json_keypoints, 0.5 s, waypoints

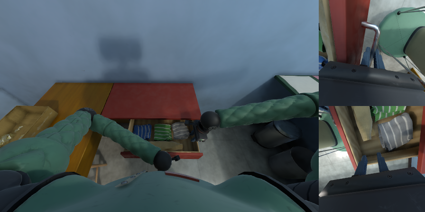R 390 -209 792, 0 16 -99, 100 -1 -1, 29. L 266 -17 670, 12 0 -99, -99 1 -12, 12. Base. Head 0 52. Camera 135 -3 1435, 62 0 -79, 0 -100 0
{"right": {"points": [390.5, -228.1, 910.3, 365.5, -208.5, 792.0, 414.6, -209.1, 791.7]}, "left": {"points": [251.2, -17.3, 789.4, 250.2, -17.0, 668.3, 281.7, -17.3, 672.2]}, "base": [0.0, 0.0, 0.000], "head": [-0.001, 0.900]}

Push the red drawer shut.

{"right": {"points": [390.4, -228.2, 910.2, 365.5, -208.5, 791.9, 414.6, -209.1, 791.7]}, "left": {"points": [410.6, -19.7, 780.0, 449.8, -20.0, 666.2, 468.1, -20.3, 674.2]}, "head": [0.001, 0.899]}
